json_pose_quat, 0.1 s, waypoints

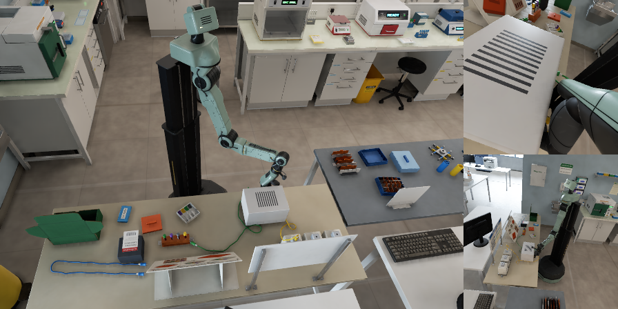R 576 23 49, 42 5 -91, -74 -55 -38, 4, tips 19 39 128, 24 70 131, 8 55 76, -13 52 67. Base. Camera 894 -1015 1571, -34 56 -75, 82 58 6
{"arm": {"position": [0.576, 0.023, 0.049], "rotation": [0.125, -0.863, 0.455, -0.178], "gripper": 0.004, "thumb": [0.019, 0.039, 0.128], "index": [0.024, 0.070, 0.131], "middle": [0.008, 0.055, 0.076], "ring": [-0.013, 0.052, 0.067]}, "base": [0.000, 0.000, 0.000]}

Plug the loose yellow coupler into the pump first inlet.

{"arm": {"position": [0.576, 0.023, 0.048], "rotation": [0.126, -0.863, 0.455, -0.177], "gripper": 0.015, "thumb": [0.021, 0.031, 0.129], "index": [0.023, 0.081, 0.131], "middle": [0.008, 0.054, 0.082], "ring": [-0.013, 0.050, 0.073]}, "base": [0.000, 0.000, 0.001]}
